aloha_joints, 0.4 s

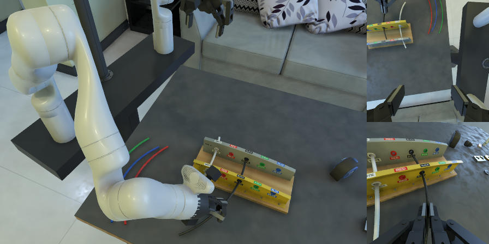R joints -12 50 10 83 -64 57 138, 701 -319 62, 36 58 -73, 93 -29 23, 5. L joints 38 31 1 47 -6 101 51, 464 -12 349, -3 -8 -100, -100 -2 4, 85. Camera 786 -621 741, -36 55 -76, 84 54 -1
[0.659, 0.535, 0.020, 0.813, -0.098, 1.769, 0.885, 1.00, -0.214, 0.871, 0.172, 1.441, -1.122, 0.999, 2.403, 0.06]

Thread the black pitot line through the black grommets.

[0.659, 0.536, 0.020, 0.813, -0.098, 1.770, 0.885, 1.00, -0.209, 0.868, 0.179, 1.443, -1.130, 1.001, 2.405, 0.00]
